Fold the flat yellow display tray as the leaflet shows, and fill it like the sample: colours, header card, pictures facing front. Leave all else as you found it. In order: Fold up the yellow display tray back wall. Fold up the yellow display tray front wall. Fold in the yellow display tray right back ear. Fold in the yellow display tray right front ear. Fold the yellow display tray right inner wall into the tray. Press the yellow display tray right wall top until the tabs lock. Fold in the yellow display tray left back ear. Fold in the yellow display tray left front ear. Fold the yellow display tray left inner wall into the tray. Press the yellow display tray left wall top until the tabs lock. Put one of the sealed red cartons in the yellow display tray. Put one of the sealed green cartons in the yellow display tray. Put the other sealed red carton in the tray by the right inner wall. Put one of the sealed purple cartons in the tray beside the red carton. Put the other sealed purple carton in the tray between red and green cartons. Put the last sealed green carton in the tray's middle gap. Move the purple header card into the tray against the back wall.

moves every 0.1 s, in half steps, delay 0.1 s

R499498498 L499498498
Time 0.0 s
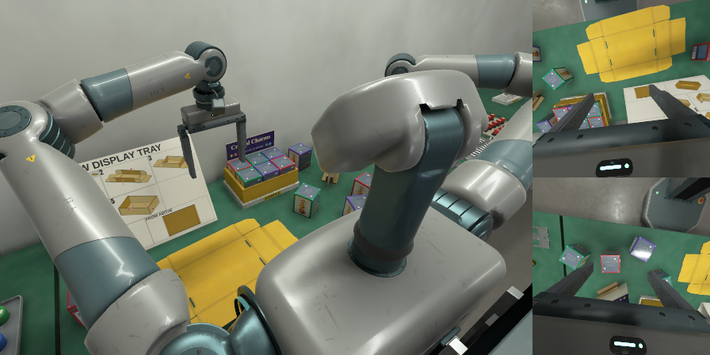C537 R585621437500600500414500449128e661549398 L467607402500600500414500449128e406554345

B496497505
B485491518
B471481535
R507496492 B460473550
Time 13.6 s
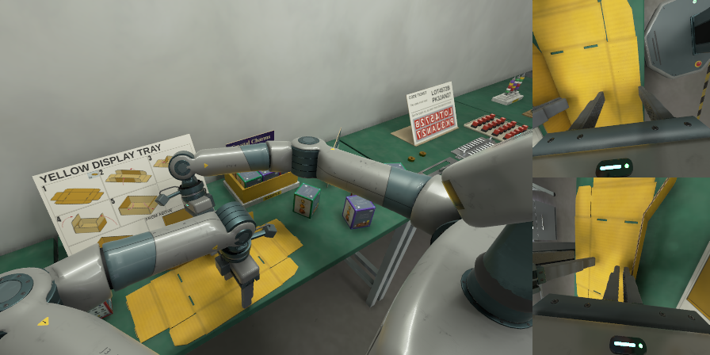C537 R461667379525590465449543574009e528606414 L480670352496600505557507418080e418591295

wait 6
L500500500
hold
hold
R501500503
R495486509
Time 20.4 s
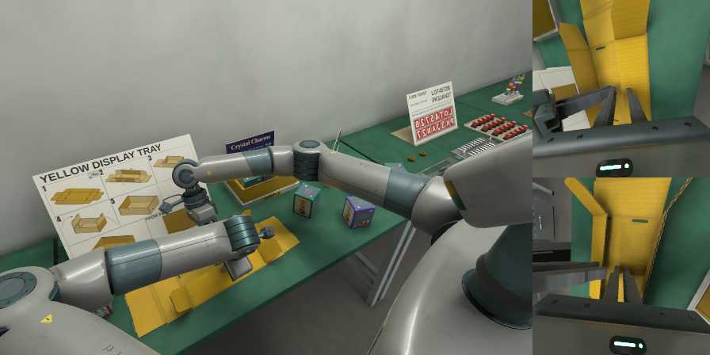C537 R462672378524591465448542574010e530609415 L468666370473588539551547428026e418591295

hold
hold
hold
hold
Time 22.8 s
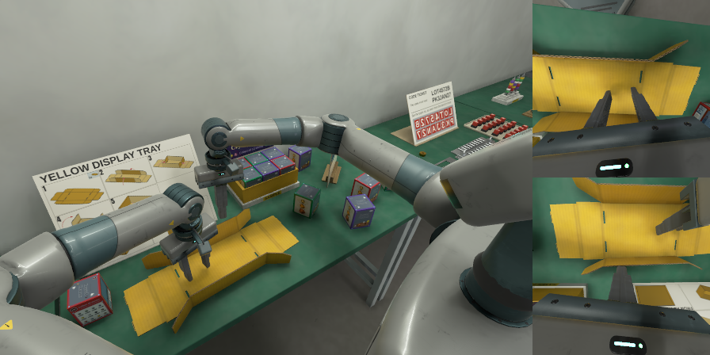C537 R465654405496599490412492452000e550597431 L452668364498600504427501432046e416578287

R521550491502492505500 L502540497e502524513
R528534470 L501530498
R529512466
R522506473
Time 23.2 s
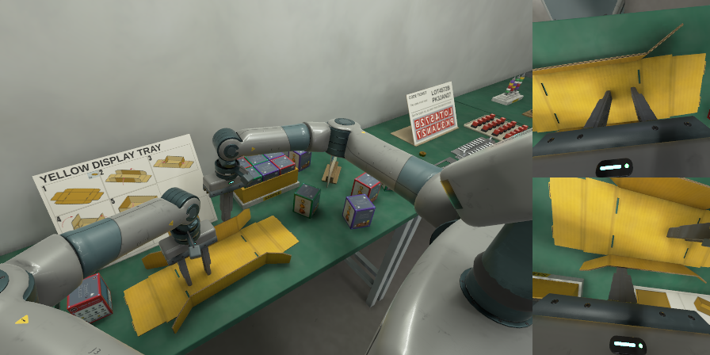C537 R468662406490599493420488442000e556601433 L452673363501600500419500442046e417581290

R506502506496500502500 L501522498500500500500
R494500535494500506500
R497498563491500511500
R505498572491500511500
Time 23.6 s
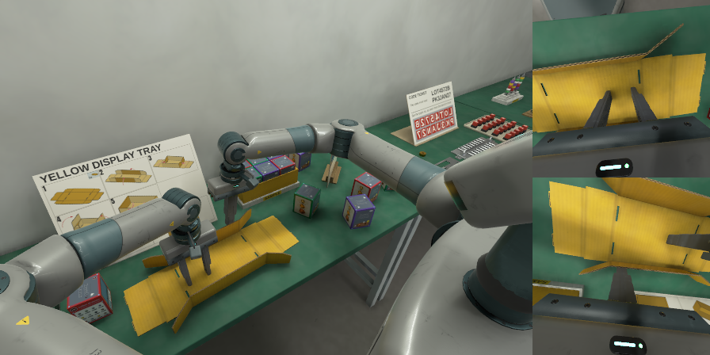C537 R470662405489599492420486442000e558603434 L452673363500600500419500442046e417581290

R510498556492500509500
hold
hold
hold
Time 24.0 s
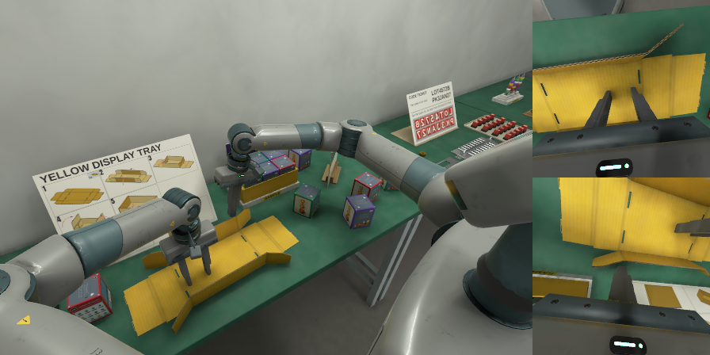C537 R471662414483598488421479443000e565604437 L452673363500600500419500442046e417581290

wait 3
R500500500
R497500501
hold
hold
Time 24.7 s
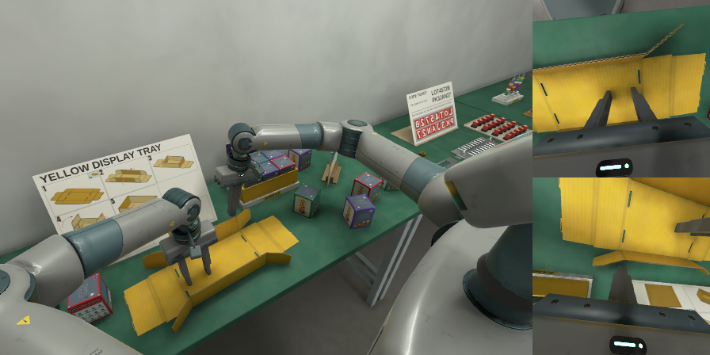C537 R471662414483598488421479443000e565604437 L452673363500600500419500442046e417581290

hold
R506522515500502500500
R516542525
R546552519499504502500
R575542501497502505500
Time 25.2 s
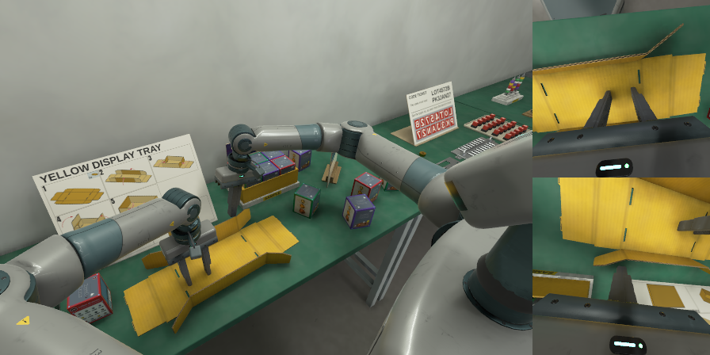C537 R471665416483598488420479443000e566606437 L452673363500600500419500442046e417581290

R586524470
R577510449
R550504425
R524506413
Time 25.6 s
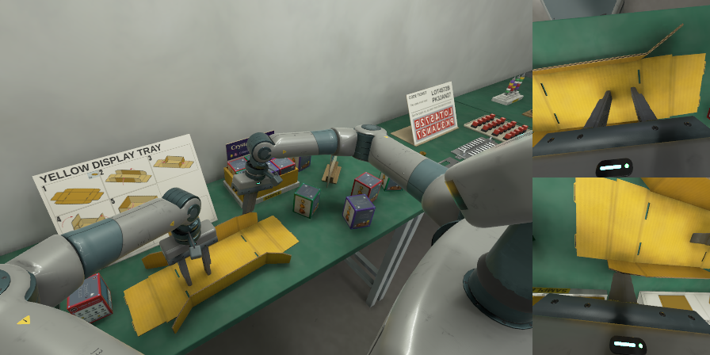C537 R483670414480597487420476444000e579610440 L452673363500600500419500442046e417581290

R488502408
R460500417
R438498439
R427498463
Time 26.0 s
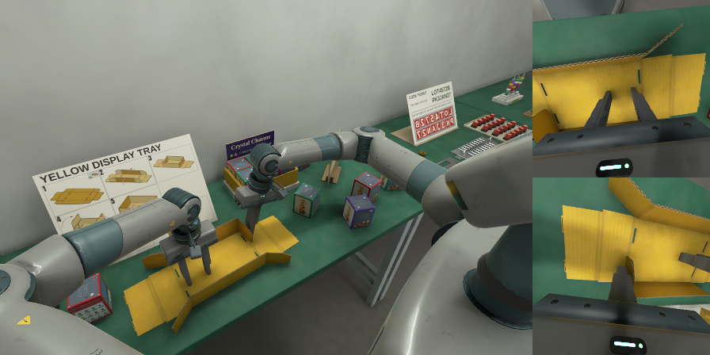C537 R484671400480597487420477444000e576611439 L452673363500600500419500442046e417581290

R429498487
R441500503
R466500508499500502500
R494502503
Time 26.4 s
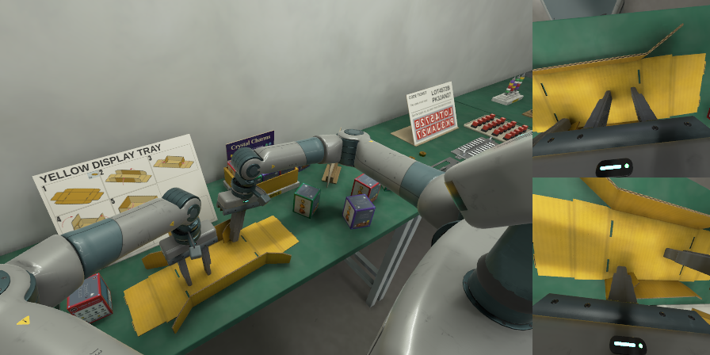C537 R473671395481597487420477444000e564611435 L452673363500600500419500442046e417581290

R533504498e534500513
R569506500
R588504527
R591496551
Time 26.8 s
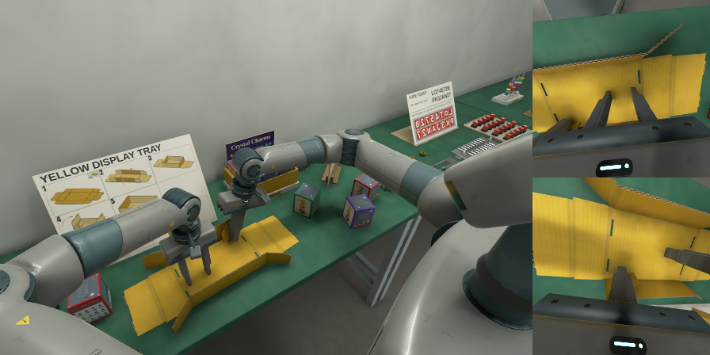C537 R475671396480597486420476444000e567611436 L452673363500600500419500442046e417581290

R583462549502500497500
R577426518504500493500
R572406467
R573412424
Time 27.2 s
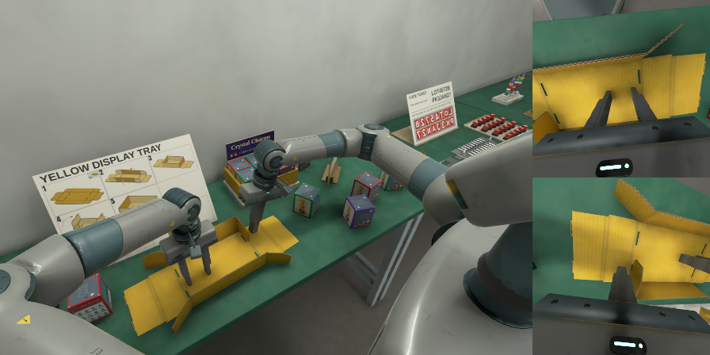C537 R490667402481597487420477444000e581608441 L452673363500600500419500442046e417581290

R567438386
R558466361e465478496
R547496348
R541524351
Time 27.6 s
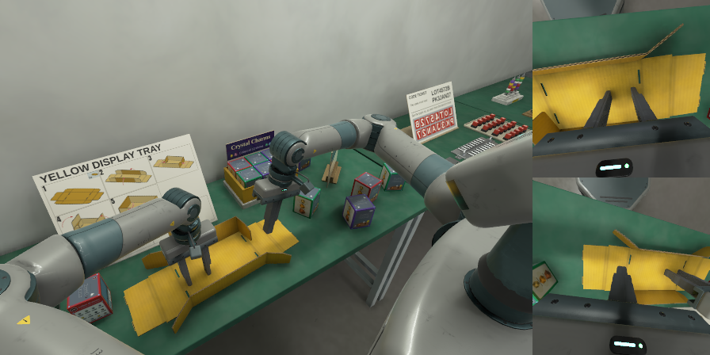C537 R501654387482598489420479444000e582602441 L452673363500600500419500442046e417582290

R533560392
R529590445
R523588516495500502500
R516564564494500506500
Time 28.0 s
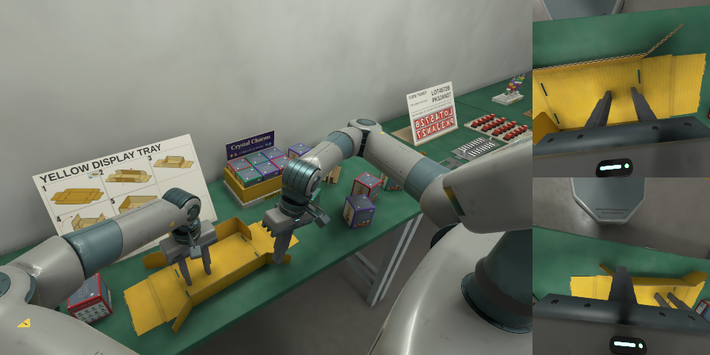C537 R507662367483598489420479444000e573606439 L452673363500600500419500442046e417582290

R498532589
R478514588e560498508
R446504571e506488501
R425506552
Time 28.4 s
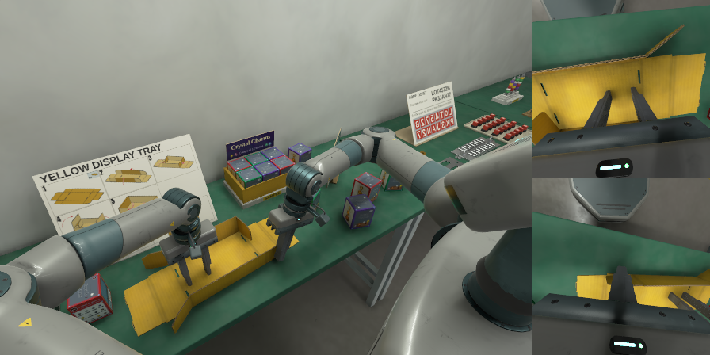C537 R508670379480597486421476444000e586612441 L452673363500600500419500442046e417582290

R409502519500500500500
R409498490
R423498461
R443498442
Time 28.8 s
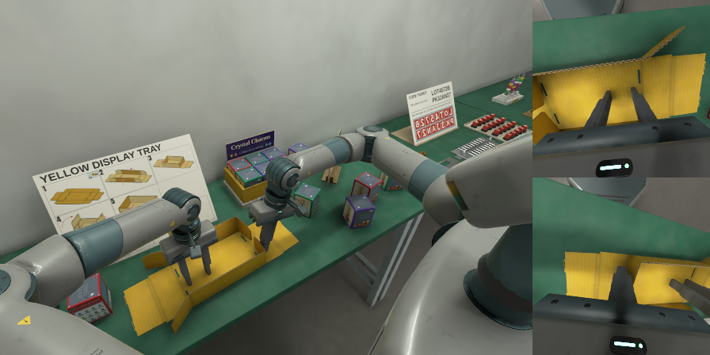C537 R495671384481597486420476444000e578611440 L452673363500600500419500442046e417582290

R465498436
R484498443
R495500465
R500502491
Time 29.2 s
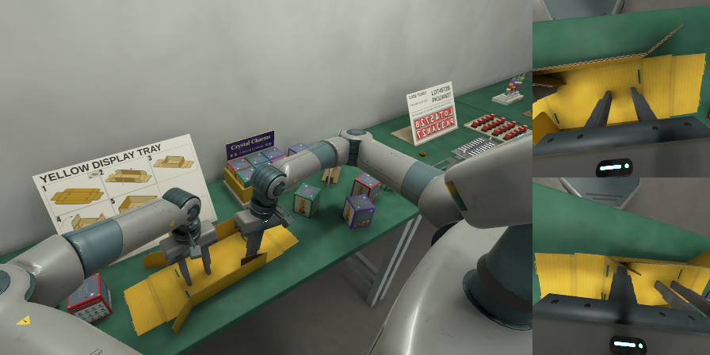C537 R487670375480597487420476444000e566612436 L452673363500600500419500442046e417581290

R509504533
R524506564
R554504574
R579502563
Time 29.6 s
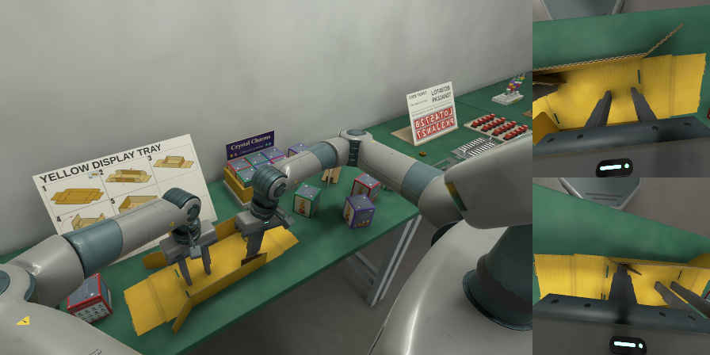C537 R488671378480597487420476444000e569612437 L452673363500600500419500442046e417581290

R568500538
hold
R511500504
hold
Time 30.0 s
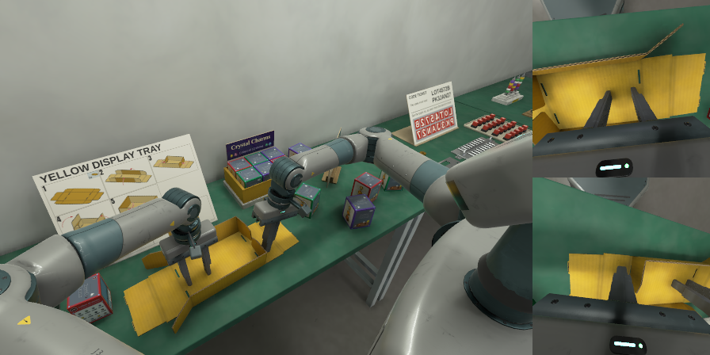C537 R499671386480597486421475444000e583612440 L452673363500600500419500442046e417582290

hold
hold
hold
R526488535505500491500
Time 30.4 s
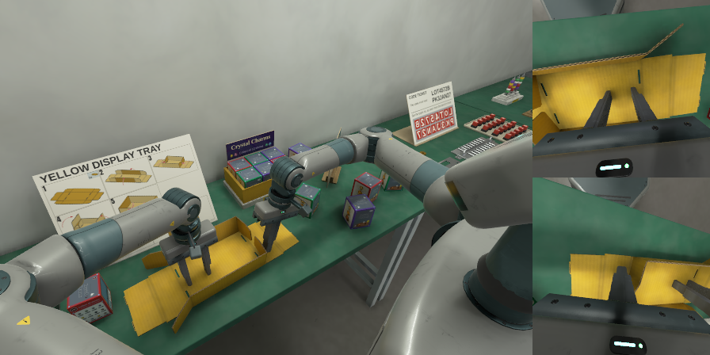C537 R499671386480597486421476444000e583612440 L452673363500600500419500442046e417582290

R554480572512500484500
R575478607517500475500e551448515
R584486616518500473500
R579500609517500475500
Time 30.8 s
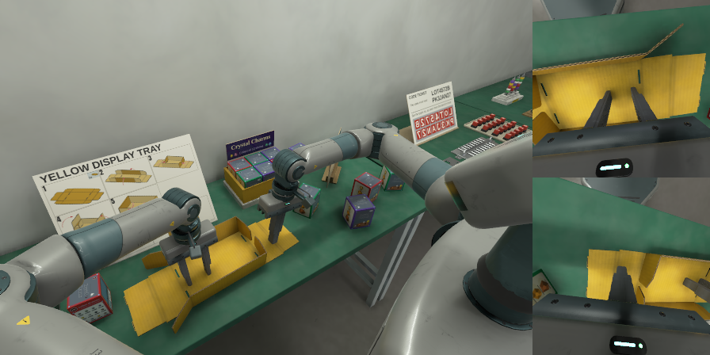C537 R506669395487599491419484443000e588607442 L452673363500600500419500442046e417581290

R570514592514500480500
R544530560510500487500
R519538527
R500532504
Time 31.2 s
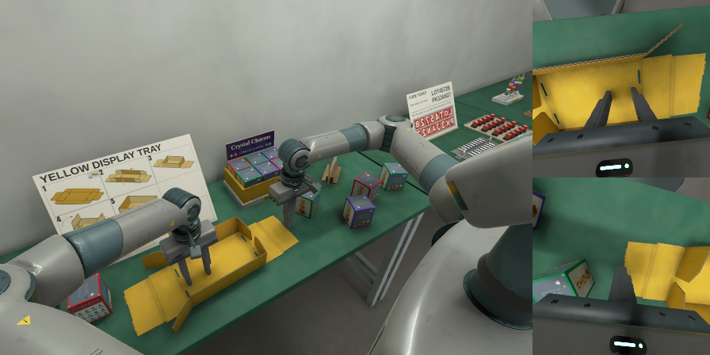C537 R518670411499600499418499443000e597604443 L452673363500600500419500442046e417582290

R491518492
R487506490
R480506486
R482504487
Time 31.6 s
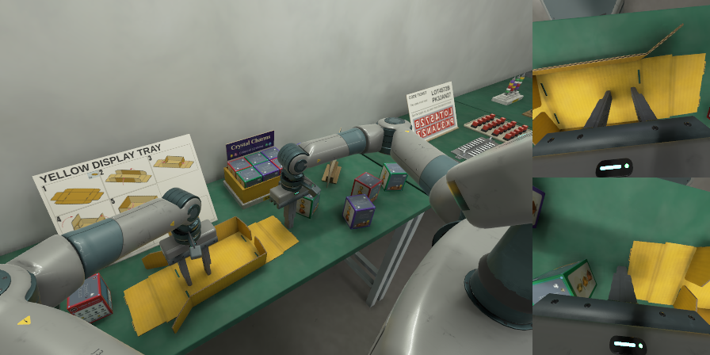C537 R518674412501600500418501443000e596605443 L452673363500600500419500442046e417582290

R485502489
R489494491
R489484491
R487472490
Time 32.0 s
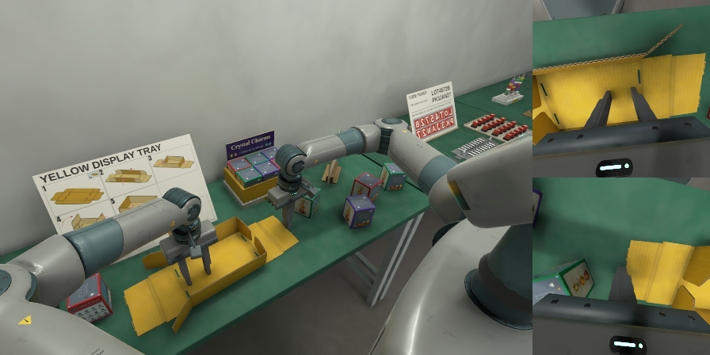C537 R517674411501600501418502443000e594605443 L452673363500600500419500442046e417582290

R485462487
R478456483
R471452479
R465456473
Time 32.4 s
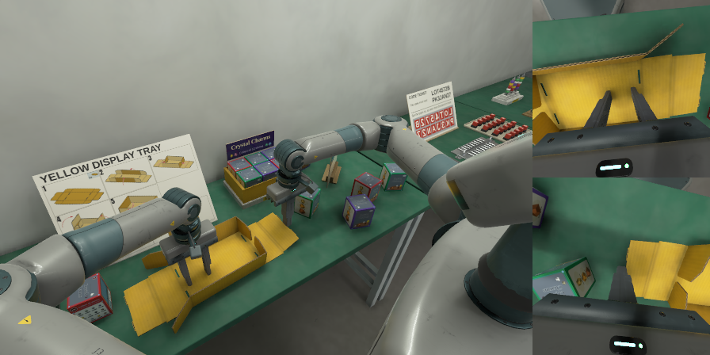C537 R516669411502600501418502443000e592603443 L452673363500600500419500442046e417582290

R461464471
R461476471
R465490473498498503510
R472512480498498503509
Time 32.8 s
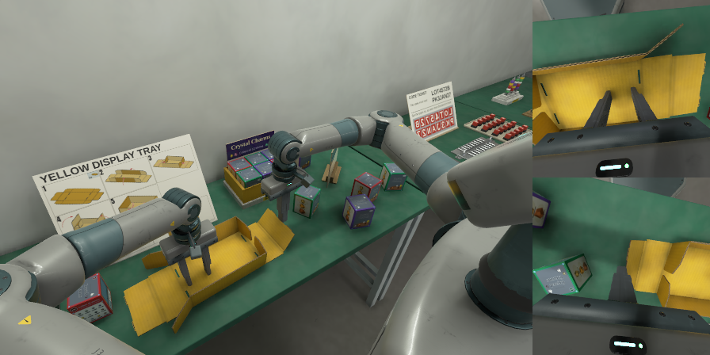C537 R512661408502600501418502443000e587599442 L452673363500600500419500442046e417582290

R485532487499498502524
R498540496499500502500
R503540499499500502521
R497514498
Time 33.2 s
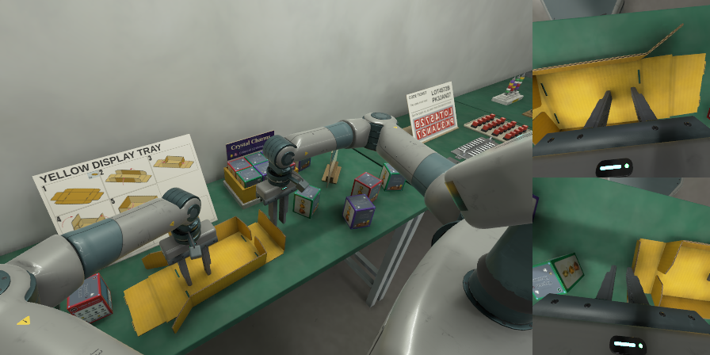C537 R509665405501600500418501442024e584601442 L452673363500600500419500442046e417582290

R487484490500500500504e487488499
R474458481e465470496
R464446475
R454448467
